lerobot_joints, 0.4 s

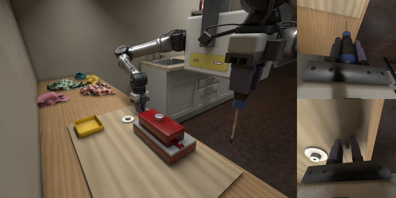R joints 72 54 -103 130 63 -76 -8, 352 -218 34, 0 0 -100, -100 3 0, 22. L joints 94 65 -75 123 102 -104 149, 407 303 317, 0 0 -100, -100 3 0, 29. Torso joints 383. Base. Camera 761 436 427, -53 -75 -40, -80 59 -3
{"right_j1.pos": 71.8, "right_j2.pos": 54.1, "right_j3.pos": -103.0, "right_j4.pos": 129.5, "right_j5.pos": 63.2, "right_j6.pos": -76.4, "right_j7.pos": -8.4, "right_grip.pos": 24, "left_j1.pos": 94.2, "left_j2.pos": 64.8, "left_j3.pos": -75.1, "left_j4.pos": 123.5, "left_j5.pos": 102.1, "left_j6.pos": -104.4, "left_j7.pos": 148.7, "left_grip.pos": 31, "t1.pos": 382.9, "forward.pos": 0.0, "left.pos": 0.0, "turn_left.pos": 0.0}

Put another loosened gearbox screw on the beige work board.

{"right_j1.pos": 74.5, "right_j2.pos": 52.5, "right_j3.pos": -101.6, "right_j4.pos": 131.7, "right_j5.pos": 66.5, "right_j6.pos": -79.2, "right_j7.pos": -1.9, "right_grip.pos": 24, "left_j1.pos": 94.3, "left_j2.pos": 64.8, "left_j3.pos": -75.1, "left_j4.pos": 123.4, "left_j5.pos": 102.2, "left_j6.pos": -104.6, "left_j7.pos": 148.6, "left_grip.pos": 0, "t1.pos": 382.5, "forward.pos": 0.0, "left.pos": -0.2, "turn_left.pos": 0.0}
